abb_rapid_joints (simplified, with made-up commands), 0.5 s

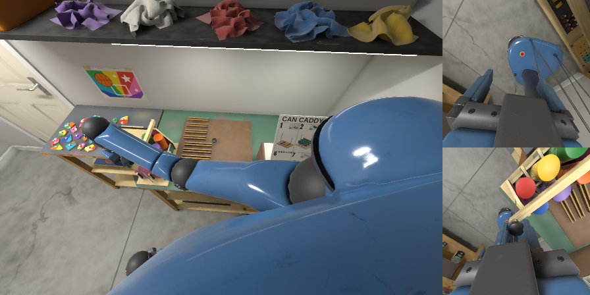R joints -39 48 61 0 -109 11, 553 164 1124, 0 0 -100, 47 -88 0, 30. L joints 3 -42 122 0 -80 0, 172 220 885, 0 0 -100, 5 -100 0, 94. Torso joints 829. Base. Head -28 58. Camera 91 -32 1741, 47 -25 -85, -47 -88 0
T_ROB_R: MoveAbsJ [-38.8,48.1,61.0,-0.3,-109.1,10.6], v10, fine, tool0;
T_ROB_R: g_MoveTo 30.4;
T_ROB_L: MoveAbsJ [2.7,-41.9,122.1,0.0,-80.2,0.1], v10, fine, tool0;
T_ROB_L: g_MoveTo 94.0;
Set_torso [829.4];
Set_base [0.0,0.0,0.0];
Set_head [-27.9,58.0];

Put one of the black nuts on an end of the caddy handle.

T_ROB_R: MoveAbsJ [-38.9,47.6,58.8,-0.3,-106.5,10.6], v40, fine, tool0;
T_ROB_R: g_MoveTo 0.0;
T_ROB_L: MoveAbsJ [3.0,-41.8,122.0,0.0,-80.3,-0.2], v10, fine, tool0;
Set_base [0.1,0.1,0.0];
Set_head [-28.0,57.9];
